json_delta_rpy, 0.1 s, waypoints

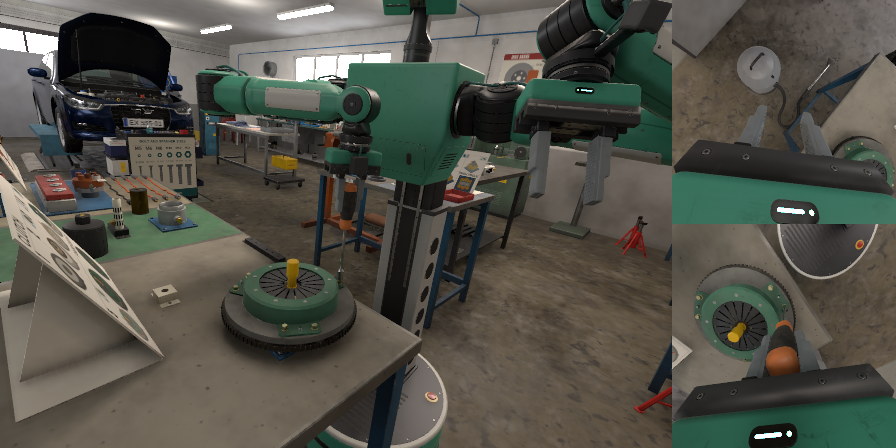R 386 72 248, 1 -1 -100, -85 53 -1, 29. L 502 456 384, 43 21 -88, 42 -91 0, 45. Base. Camera 948 489 445, -74 -59 -33, -64 76 9

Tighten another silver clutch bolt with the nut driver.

{"right": {"position": {"x": 1.7, "y": -0.9, "z": 0.2}, "rotation": {"roll": 0.0, "pitch": 0.1, "yaw": 15.0}, "grip": 0.00}, "left": {"position": {"x": -0.2, "y": 0.2, "z": -0.6}}, "base": {"forward": -0.3, "left": 0.3, "turn_left": 0.1}}
